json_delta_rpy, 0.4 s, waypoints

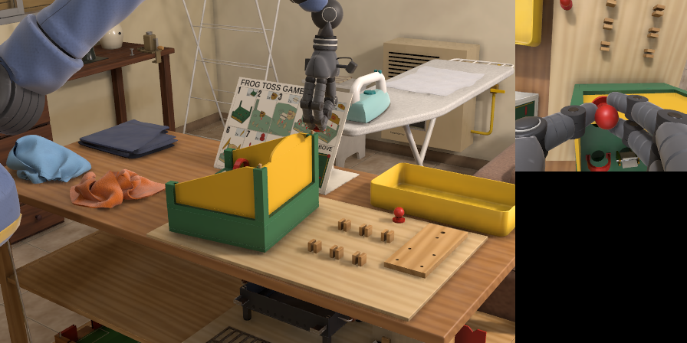R 633 -748 271, -14 4 -99, -95 26 15, 8, tips 0 -15 174, 15 16 179, -15 16 179. Base. Camera -1088 -1122 807, 89 28 -35, 29 -96 -4

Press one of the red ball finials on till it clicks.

{"arm": {"position": {"x": 41.7, "y": 26.9, "z": 0.3}, "rotation": {"roll": 0.2, "pitch": 0.4, "yaw": 2.5}, "grip": 0.00, "thumb": {"thumb_x": 0.0, "thumb_y": 23.1, "thumb_z": -11.5}, "index": {"index_x": 0.0, "index_y": -22.5, "index_z": -10.3}, "middle": {"middle_x": 0.0, "middle_y": -22.5, "middle_z": -10.3}}, "base": {"forward": 0.1, "left": 0.2, "turn_left": 0.0}}
